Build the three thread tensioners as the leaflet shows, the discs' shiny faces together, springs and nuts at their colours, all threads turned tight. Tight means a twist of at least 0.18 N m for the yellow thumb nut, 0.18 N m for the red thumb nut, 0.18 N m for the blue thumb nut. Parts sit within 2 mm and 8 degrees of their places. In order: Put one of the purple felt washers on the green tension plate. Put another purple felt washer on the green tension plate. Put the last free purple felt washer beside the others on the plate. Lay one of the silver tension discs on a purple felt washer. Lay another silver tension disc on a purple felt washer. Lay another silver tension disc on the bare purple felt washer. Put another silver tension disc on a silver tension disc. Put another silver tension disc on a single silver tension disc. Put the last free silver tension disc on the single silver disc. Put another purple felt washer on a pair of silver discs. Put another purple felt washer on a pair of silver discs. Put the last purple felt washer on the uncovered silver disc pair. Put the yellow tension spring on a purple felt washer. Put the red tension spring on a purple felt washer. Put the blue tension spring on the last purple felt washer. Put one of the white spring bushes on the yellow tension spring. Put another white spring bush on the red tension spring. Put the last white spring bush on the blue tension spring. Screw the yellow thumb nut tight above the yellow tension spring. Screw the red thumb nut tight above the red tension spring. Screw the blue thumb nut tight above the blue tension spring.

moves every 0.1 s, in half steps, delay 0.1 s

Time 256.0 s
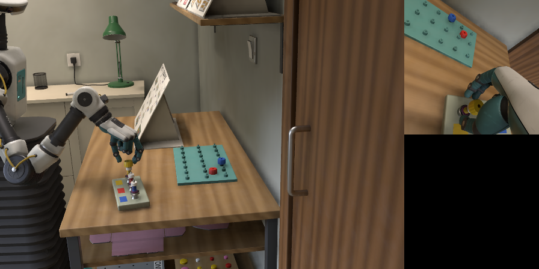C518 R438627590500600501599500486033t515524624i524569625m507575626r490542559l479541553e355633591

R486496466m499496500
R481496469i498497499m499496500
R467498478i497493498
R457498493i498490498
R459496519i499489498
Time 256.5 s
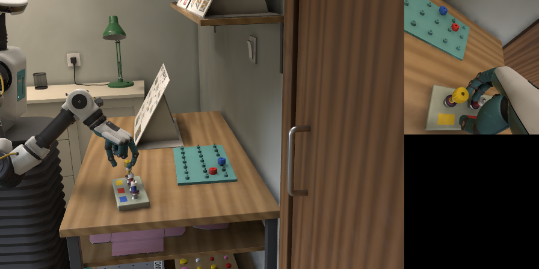C518 R434627581500600500599500486035t515524624i524577626m506571626r490542559l479541553e345626574

R472496542i500490498
R491498553i500495499
R506498549i500501500r500500502l500499502
R516500546i500504502m501501500
R528502542i501505501
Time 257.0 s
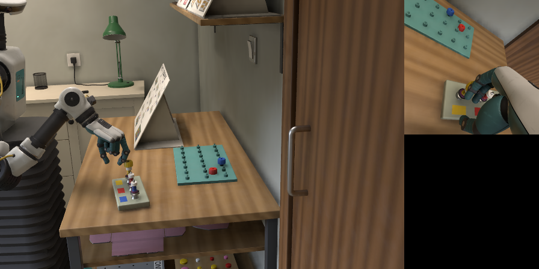C518 R428627589501600500599499485026t515524624i523564624m505565624r490542560l479541554e345631580

R537502522i501503501m502508502r500499501l500500501
R539502497m502509502r500499501l500500501
R527500476498500501500m501508502
R512498467
R500496462
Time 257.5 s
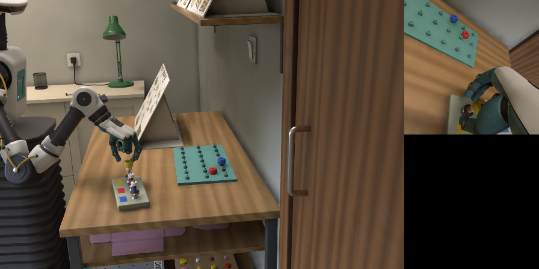C518 R437628592500600500599500486031t515524624i524569625m508570625r490541562l478540556e356635593

R492496461m499500500
R486496466m499498500
R478496469m499496499
R467498478i498494499m499496499
R458498492i497491499
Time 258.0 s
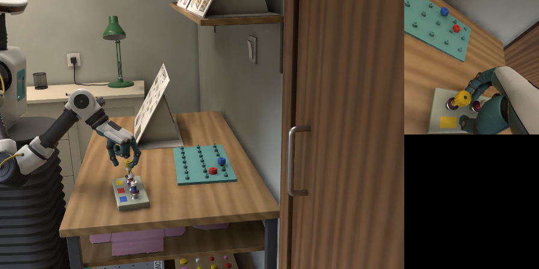C518 R436628583500600500599500486036t515524624i526577626m507573626r490541562l478540556e348628578

R460496521i498489498
R473496544i499490498m500499500
R491498553i500494499
R506498549i501499500
R516500546i501503501r500500501l501500501
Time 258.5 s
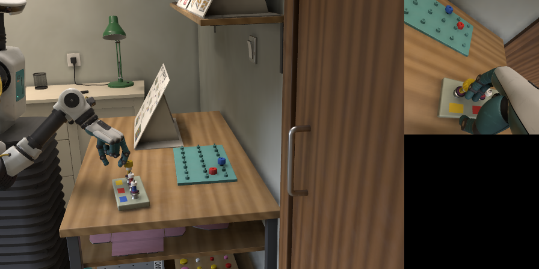C518 R428627587500600500599500485028t515524624i523565624m506569625r490541562l478540556e343629577

R526502543i501505501m501506502
R536502523m502509503
R540502496m501510503
R529500475m501507502l500499500
R512496470m500504501
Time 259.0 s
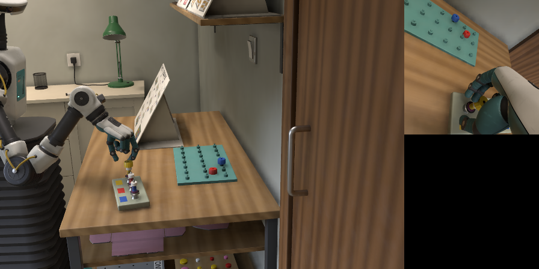C518 R436628594500600500599500486031t515524624i524569625m507570626r490541563l479540557e355636595

R501496482
R498496494m499499499
Rm499497499
Rm499496499
R497496500m499495499
